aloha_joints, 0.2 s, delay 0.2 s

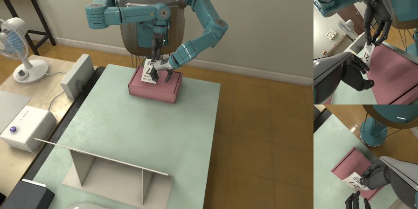R joints 117 8 -92 111 88 -95 -56, 449 -29 169, 77 -31 -56, -52 21 -83, 0, tips 16 41 124, 22 50 125, 3 52 125. L joints 93 12 -69 62 109 -84 -63, 546 0 130, -2 -4 -100, 37 93 -4, 30, tips 15 -24 124, 21 -69 126, 4 -69 125. Torso joints 213. Base. Camera 1285 -83 850, -63 5 -78, 11 99 -3
[1.627, 0.217, -1.212, 1.090, 1.898, -1.473, -1.104, 0.31, 0.015, -0.024, 0.124, 0.021, -0.069, 0.126, 0.004, -0.069, 0.125, 2.041, 0.142, -1.608, 1.934, 1.533, -1.664, -0.982, 0.00, 0.016, 0.041, 0.124, 0.022, 0.050, 0.125, 0.003, 0.052, 0.125, 0.213, 0.000, 0.000, 0.000]

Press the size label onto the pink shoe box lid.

[1.594, 0.224, -1.223, 1.195, 1.871, -1.419, -1.027, 0.32, 0.015, -0.024, 0.124, 0.021, -0.069, 0.126, 0.004, -0.070, 0.126, 2.004, 0.136, -1.642, 1.956, 1.484, -1.638, -0.967, 0.00, 0.019, 0.067, 0.111, 0.019, 0.031, 0.116, 0.005, 0.043, 0.120, 0.213, 0.000, 0.000, 0.000]
